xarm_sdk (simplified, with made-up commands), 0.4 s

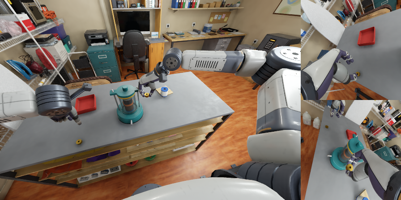R 520 -108 208, 0 0 -100, 50 87 0, 17, tips 15 31 124, 24 62 125, 5 64 126, -10 43 56, -22 42 51. L 473 247 174, 0 0 -100, -73 -69 0, 40, tips 15 -19 124, 23 -74 125, 6 -75 125, -10 -40 66, -21 -39 60. Base. Camera 129 -21 569, 68 -18 -71, -26 -97 0
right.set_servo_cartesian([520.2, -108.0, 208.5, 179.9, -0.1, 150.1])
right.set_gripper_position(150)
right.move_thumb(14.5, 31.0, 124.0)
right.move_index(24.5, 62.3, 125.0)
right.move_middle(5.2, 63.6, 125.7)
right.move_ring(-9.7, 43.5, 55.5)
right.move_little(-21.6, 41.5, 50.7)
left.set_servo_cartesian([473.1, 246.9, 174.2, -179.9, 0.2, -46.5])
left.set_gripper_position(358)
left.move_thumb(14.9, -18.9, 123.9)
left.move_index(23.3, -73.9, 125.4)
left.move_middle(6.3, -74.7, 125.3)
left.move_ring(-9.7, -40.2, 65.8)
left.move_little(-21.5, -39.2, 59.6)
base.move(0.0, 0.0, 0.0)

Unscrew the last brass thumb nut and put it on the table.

right.set_servo_cartesian([482.3, -131.5, 118.8, 179.8, -0.5, 158.4])
right.set_gripper_position(17)
right.move_thumb(16.5, 50.0, 118.0)
right.move_index(22.4, 53.2, 122.0)
right.move_middle(5.4, 51.7, 120.8)
right.move_ring(-9.9, 43.7, 55.3)
right.move_little(-20.9, 40.7, 51.4)
left.set_servo_cartesian([486.9, 215.3, 203.6, -179.6, 0.0, -64.9])
left.set_gripper_position(361)
left.move_thumb(14.5, -18.2, 123.7)
left.move_index(23.1, -74.2, 124.8)
left.move_middle(6.3, -75.2, 125.0)
left.move_ring(-9.7, -40.3, 65.6)
left.move_little(-21.4, -39.4, 59.6)
